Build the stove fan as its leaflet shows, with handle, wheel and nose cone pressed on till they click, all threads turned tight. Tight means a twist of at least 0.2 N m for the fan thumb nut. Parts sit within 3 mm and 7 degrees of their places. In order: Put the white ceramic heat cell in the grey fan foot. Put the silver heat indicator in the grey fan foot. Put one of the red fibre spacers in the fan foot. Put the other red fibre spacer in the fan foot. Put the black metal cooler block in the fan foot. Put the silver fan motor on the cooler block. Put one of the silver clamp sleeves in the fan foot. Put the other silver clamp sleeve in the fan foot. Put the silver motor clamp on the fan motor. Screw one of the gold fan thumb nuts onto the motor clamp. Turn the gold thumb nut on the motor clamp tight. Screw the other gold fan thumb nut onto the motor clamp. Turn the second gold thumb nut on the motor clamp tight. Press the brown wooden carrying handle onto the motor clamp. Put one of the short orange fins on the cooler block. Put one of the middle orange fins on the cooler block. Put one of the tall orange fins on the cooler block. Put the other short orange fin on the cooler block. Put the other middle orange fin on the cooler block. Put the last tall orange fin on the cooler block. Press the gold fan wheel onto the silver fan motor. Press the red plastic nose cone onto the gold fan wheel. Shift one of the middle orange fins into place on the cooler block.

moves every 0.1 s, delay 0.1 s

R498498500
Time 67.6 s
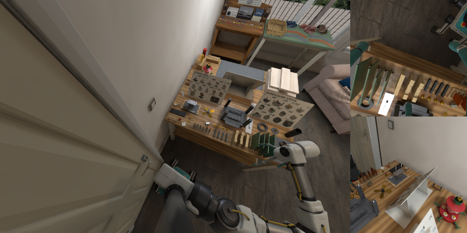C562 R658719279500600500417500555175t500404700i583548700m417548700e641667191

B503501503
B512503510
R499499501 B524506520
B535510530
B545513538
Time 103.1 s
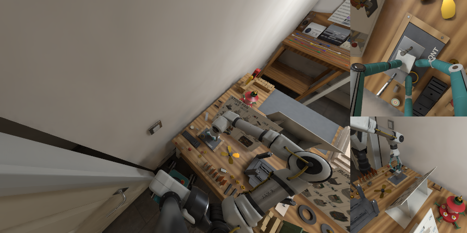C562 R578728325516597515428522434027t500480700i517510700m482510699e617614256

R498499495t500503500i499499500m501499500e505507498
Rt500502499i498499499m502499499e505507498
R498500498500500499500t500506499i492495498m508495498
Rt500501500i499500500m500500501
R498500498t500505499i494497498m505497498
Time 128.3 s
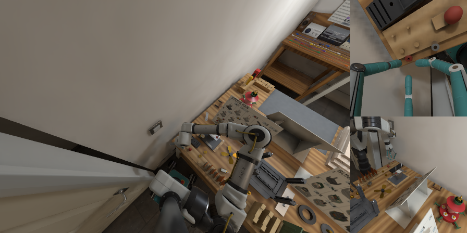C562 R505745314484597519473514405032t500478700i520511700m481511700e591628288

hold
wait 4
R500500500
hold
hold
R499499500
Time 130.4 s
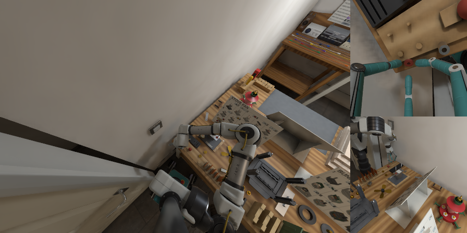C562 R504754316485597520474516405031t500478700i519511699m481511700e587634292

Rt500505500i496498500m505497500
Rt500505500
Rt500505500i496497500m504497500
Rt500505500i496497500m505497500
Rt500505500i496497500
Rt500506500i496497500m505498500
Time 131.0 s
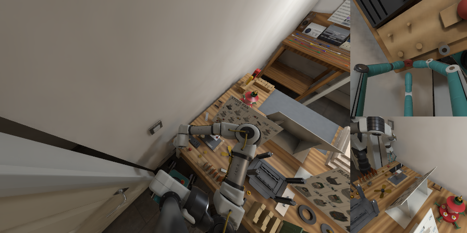C562 R504754316485597521474516405016t500485700i513508700m488507700e587634292

Rt500506500i495497500m505498500
Rt500506500m505497500
Rt500502500i499499500m504497500
Rt500501499m504497500
Rt500507497i494495497m504498498
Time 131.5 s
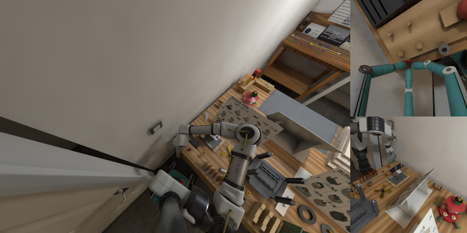C562 R504754316485597521474516405007t500488701i510507700m495503700e587633292

Rt500508497i493494497m505498497
Ri493494497
Rm501499499
hold
hold
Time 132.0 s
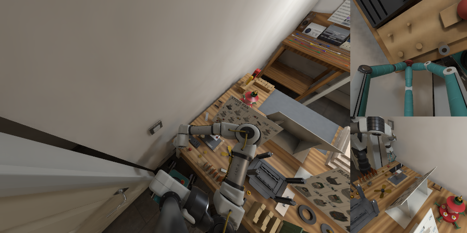C562 R504754316485597520474516405003t500489700i508509700m500500697e587634292

R499497500t500506498i495493498
R499495500
R499493501
R499493500
R499495500
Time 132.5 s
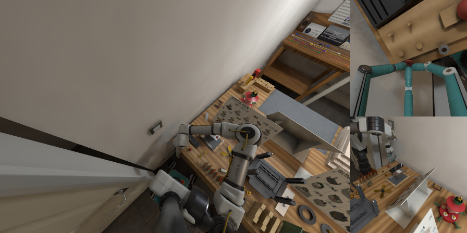C562 R504753316485597521474516405003t500489700i508509700m499500697e588633291

hold
hold
R499499500
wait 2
R502495502e503495497
R505491504
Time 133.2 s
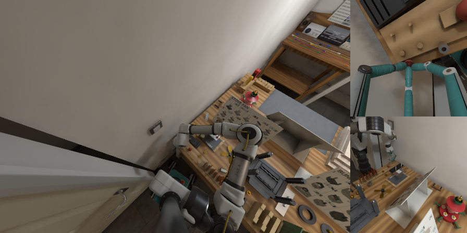C562 R504752316485597520474516405003t500489700i508509700m499500697e588632291

R510489506
R515490507
R518493508
R519497508
R519502507
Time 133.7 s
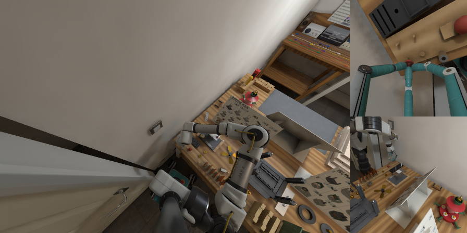C562 R510749320485597521474516405003t500489700i507509700m499500697e594630287

R517506506
R512509504
R507510502m499500500
Rt500503499i499495498m496502501
Rt500497499i504498499m490506502
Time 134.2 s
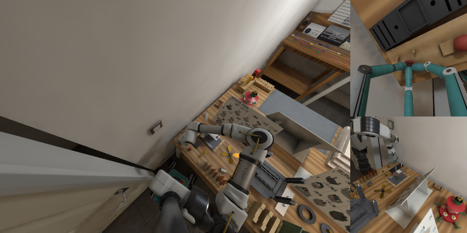C562 R516752321485597520474516405004t500489700i508509700m498501697e598633286

R499501500t500493500i508500500m486508502
Rt500493500i508501500
hold
Ri502501500
hold
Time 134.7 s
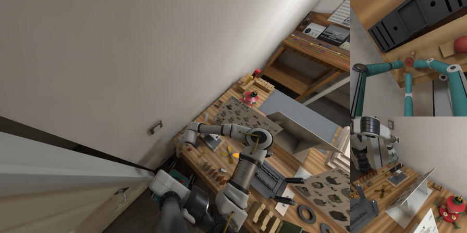C562 R516752321485597520474516405024t500481699i516509699m484509699e598633286

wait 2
R499496499t500502499i498499499m502499499
R500493499499500499500t500505498i494497498m506497498
R501490502494502495500t500501500i499499500m502499500
R501489504488503491500t500503500i496498499m504498499
R499489507484504489500t500498501i503501501m497502501
R498489507484504488500i502501501
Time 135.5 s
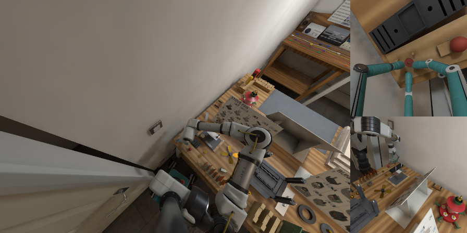C562 R517749322493599511472508404015t500485699i512507698m489507698e594632288

R498492505488503492500
hold
hold
hold
hold
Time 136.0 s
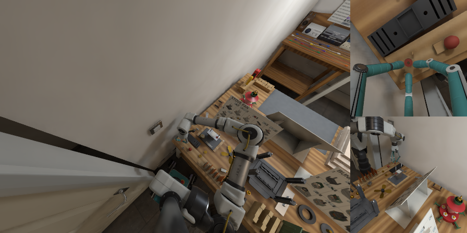C562 R517748322500600500470500405021t500483699i515508699m486509699e589633291

hold
R499500500500510499500t500501500i498499500m501499500e498495500
R500501500500520499500t500504499i493496498m506496498
R500503500500530499500t500501500i498499500m501499500
R499503500500536500500t500504499i494497498m506497498
R500504500500533500500t500499501i503502501m497502501
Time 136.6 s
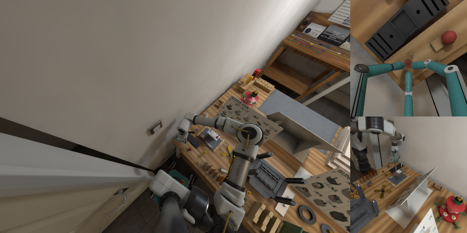C562 R518748322500600500444500417014t500485699i511506699m489506698e587630291

R500505500500527500500i503502501
R499507500500516500500m496502502
R499509500500508500500t500499500
R499510500
R499510500t500503500i498499500m502499500
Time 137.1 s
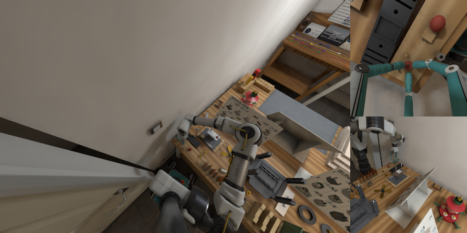C562 R518751322500600500426500433018t500484699i514508699m486508700e586631291

R499507500t500504500i496498500m504497500
Rt500504500m504497500
Rt500505500i496498500m504497500
Rt500502499i497498498m504498498
Rt500505498i493496497m507496497
R499501499t500506498i492495497m508495497
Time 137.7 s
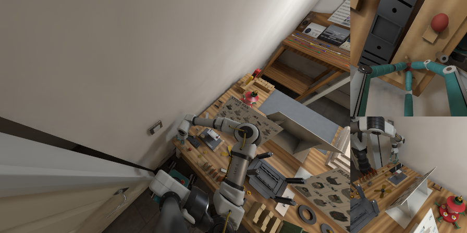C562 R518753322500600500426500433007t500491698i509505698m491505699e586632292

hold
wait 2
R499493499
R500484500
R505471501500501500500
R513460503500502500500
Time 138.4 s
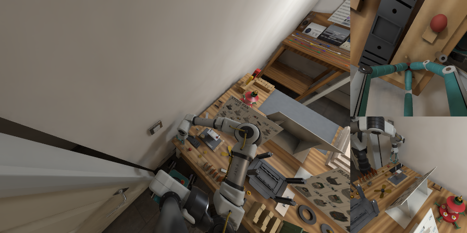C562 R518750322500600500426500433007t500491699i509505699m491505699e587630290

R525453506500505500500
R536449508500507500500e529472471
R545449510500509500500e533475467
R550451511500510500500
R553454512500511500500
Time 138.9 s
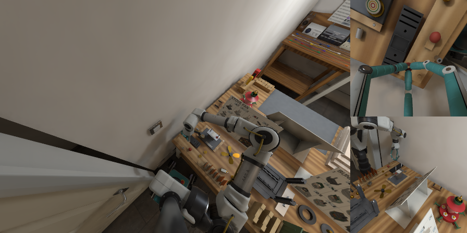C562 R531731325500600501420500440007t500491699i509505699m491505699e599619278

R556456513499511499500
R557458513499512499500
R558460514500512499500
R559463514500511500500
R560466514500510500500
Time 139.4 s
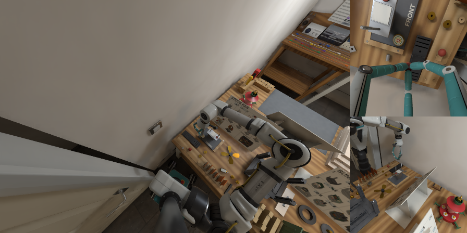C562 R555714331500600500411500454007t500491699i509505699m491505699e611614264

R555473512500508500500
R547480510500506499500
R532491507
R518501505
R508505503
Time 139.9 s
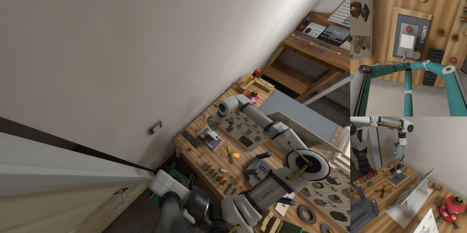C562 R574705335500600500407500462007t500491699i509505699m491505699e616615258

hold
hold
hold
R498499499
hold
R498500499
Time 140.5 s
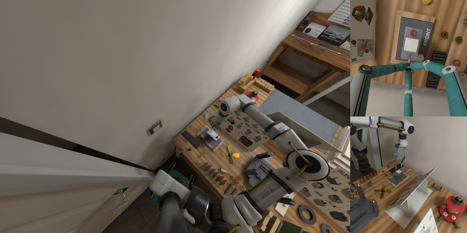C562 R576707336500600500407500462007t500491699i509505699m491505699e616615258

R497503499499500502500
R497506499
R497509499e502505501
R498512499500500501500
R498516499
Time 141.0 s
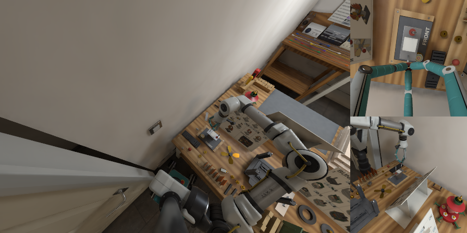C562 R575710335498600499407498462007t500491699i509505699m491505699e616617258

R498520500
R498523500
R498521499
hold
R499506499
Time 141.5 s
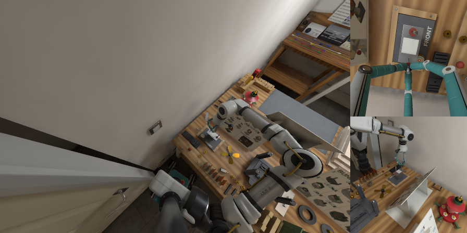C562 R575718335498600499407498462007t500491699i509505699m491504699e617620260

R499501500
R499500501
R498500501
R497500500
R497499499
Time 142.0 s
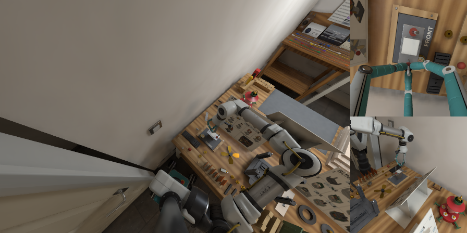C562 R575719335498600499407498462007t500491699i509505699m491504699e617621260

R498500498t500503499i495497498m506498498
R499500499
R499506499
R499514500
R499522500
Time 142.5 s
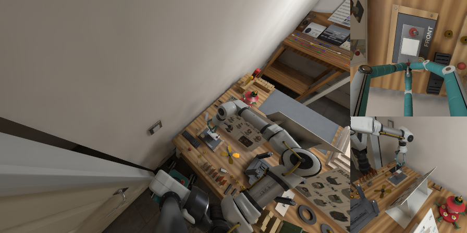C562 R575720335498600500407498462007t500491699i509504699m491504699e617622261

R498525500
R498523500
R498517500
R498511500
hold
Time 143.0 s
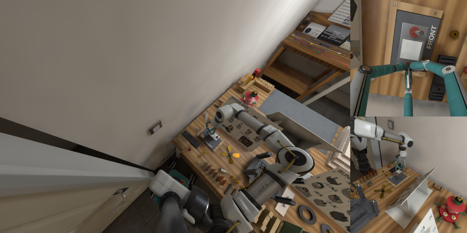C562 R575729335498600499407498462007t500490699i509504699m491504699e618626263

hold
R499500499
hold
Rt500504499i493497498m506497498
Ri494497498
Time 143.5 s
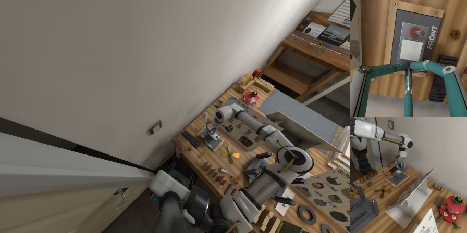C562 R575730335498600500407498462007t500491699i509505699m491505699e618626263

Rt500501499i496499498m503498498
Rt500496500i502501499m498501499
Rt500493500i505504500m495504500
Rt500492501i506504501m494504501
Rt500493501
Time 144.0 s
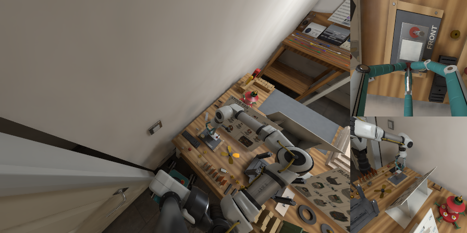C562 R575730335498600499407498462017t500484699i513508699m487507699e618626263

Rt500498501
R498496500
R498492500t500501500
R499488500
R499484500
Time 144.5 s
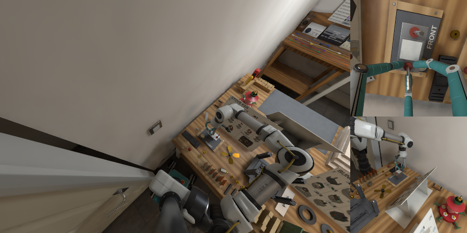C562 R575728335498600500407498462021t500483699i514508699m485508699e618626262

R499482500
R499482500e499491496
R499487500
R499492499
hold
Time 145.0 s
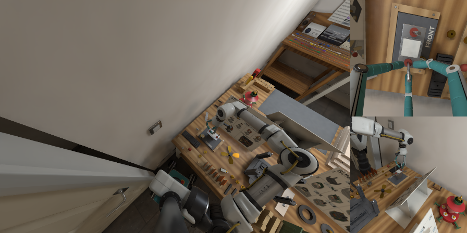C562 R576723336498600500407498462021t500483699i514509699m485508699e618622261

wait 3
R498499500
hold
hold
R498499500
hold
hold
R498487500t500494500i506503500m495503500
R497474500t500488500i510506500m490506500
R495457499500499500500t500484500i514508500m486508500
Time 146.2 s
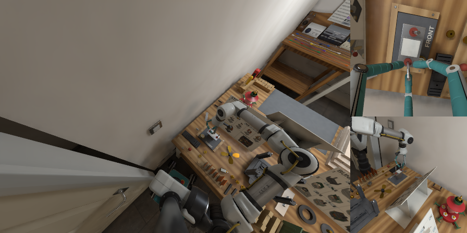C562 R575721335498600499407498462027t500479699i517510699m483510699e617621261

R491447498500498500500t500483500i515509500m485509500
R485448496499496500500t500483500i516509500m485509500
R478458494499495501500t500484500i515509500m485509500
R469478492498493501500i510506500
R462497491498492501500
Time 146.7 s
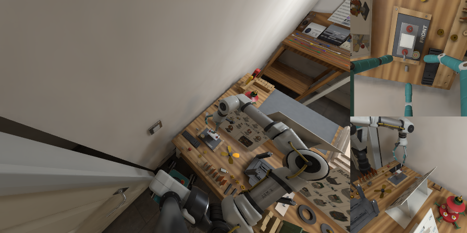C562 R569702334497600499410497457084t500451699i542524699m458524700e615614259

R457518489498490502500e490506517
R453534489498488502500e490513522
R454547489498486503500e490519525
R456554489498486503500e490526528
R460558490498486504500e490532529
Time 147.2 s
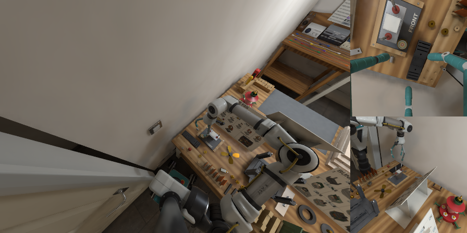C562 R551715330495600495418493443087t500450699i543525699m456525700e610618268

R463560490498487504500
R468560490498488503500
R473557491499491502500
R480547493500494502500
R487535495500497501500
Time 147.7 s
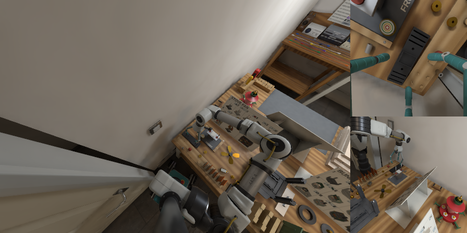C562 R539737326492599491428488431087t500450699i543525699m456525700e606631278

R493521497
hold
hold
hold
hold
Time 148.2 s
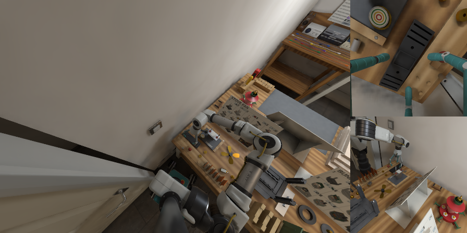C562 R537745325492599491429488430087t500450699i543525699m456525700e605635280

hold
hold
R500499499
hold
hold
R499499500
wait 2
R498507499
R497515499
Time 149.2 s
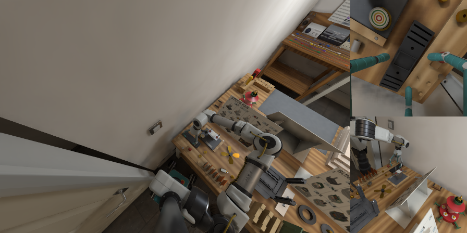C562 R538745325492599491429488430087t500450699i543525699m456525700e605635280

R497519498
R497517499
R498515498
R498512498
R498508499
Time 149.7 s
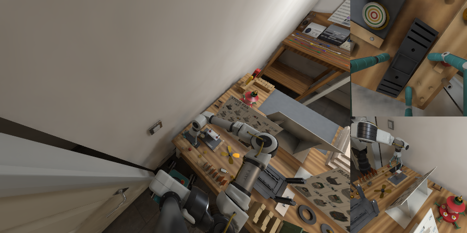C562 R537752325492599491429488430087t500450699i543525699m456525700e604639282

hold
hold
Rt500503500i498498500m502499500
Rt500505500i496497500m504498500
Rt500505500
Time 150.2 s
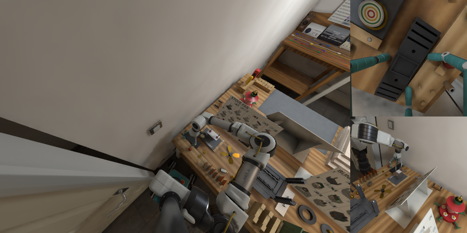C562 R537753325492599491429488430083t500453699i542524699m458524700e604640282

Rt500505500i496498500m504498500
Rt500505500i496498500m504497500
Rt500505500i496498500m504497500
Rt500501500i496497500m504497500
Ri496497500m504497500
Ri496497500m504497500
Ri496497500m504497500
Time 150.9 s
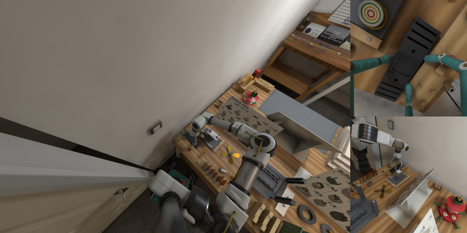C562 R537753325492599491429488430071t500457700i535521700m465521700e604640282

Ri496497500m504497500
Ri496497500m504497500
Rt500501500i496496500m504496500
Ri496496500m504496500
Ri496496500m500499500
Rt500501500i499498499m501498499
Rt500514498i484489496m517489496
Rt500528494i468480489m534479489
Rt500538489i457473482m543473482
Rt500537490i466475485m534475485
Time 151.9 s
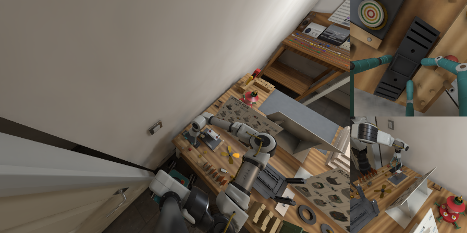C562 R537753325492599491429488430048t500458699i517518696m483518697e604640282

Rt500541489i474474486m526474486
Rt500540490i481474489m519474489
hold
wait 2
R499492499
R499484499
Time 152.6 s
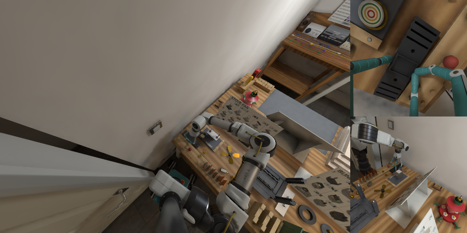C562 R537753325492599491429488430040t500458698i505518694m496518694e604640282

R500471500
R502461500
R507450500
R513443501e512470479
R521439501500501500500e515469474
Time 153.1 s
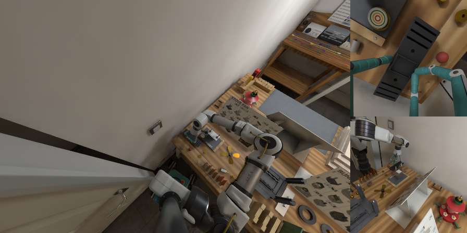C562 R539738324492599491429488430040t500458698i505518694m496518694e607631277

R528439501e518471470
R535442501500502500500e521476467
R541446502e520481468
R546451502500502499500e519484468
R550456503500502499500e518489470
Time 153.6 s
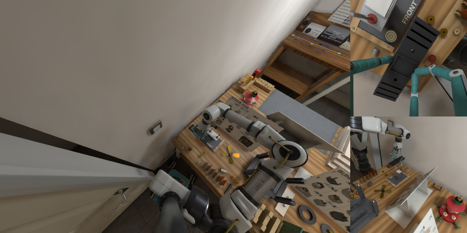C562 R552717325491599492428488432040t500458698i505518695m496518694e615621264

R553461503500502499500e518492470
R553467503500502499500e517495472
R549476502e513498479
R541486502e511502484
R528497502e508505491
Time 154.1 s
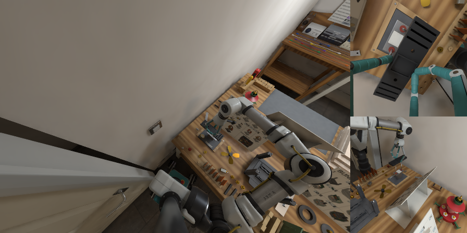C562 R573704327491599492426488434040t500458698i505518695m496518694e621618254

R516504501e506506495
R506505500e503505499
Re501502500
hold
hold
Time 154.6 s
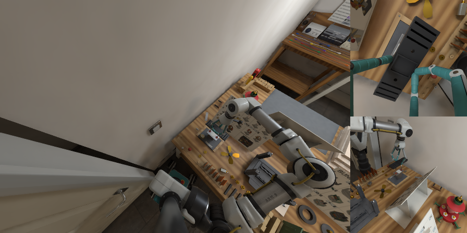C562 R579705327492599492426488434040t500458698i505518695m496518694e621619252

hold
hold
R498501500
R497505500499500499500
R497508500
R498510500
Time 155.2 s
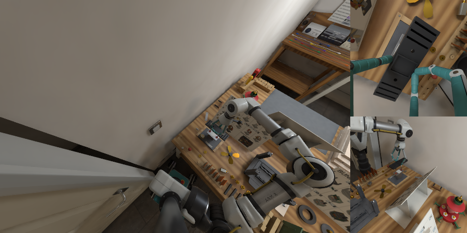C562 R579707327492599491426488434040t500458698i505518695m496518694e621620253

R499513500
R499517499
R499521499
R498521499
R499515499
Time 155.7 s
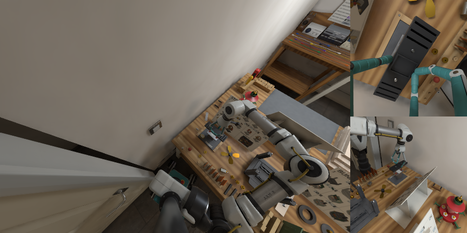C562 R579716327492599491426488434040t500458698i505518695m496518694e622624255

R499507499
R499501500
R498499501
hold
R497498501
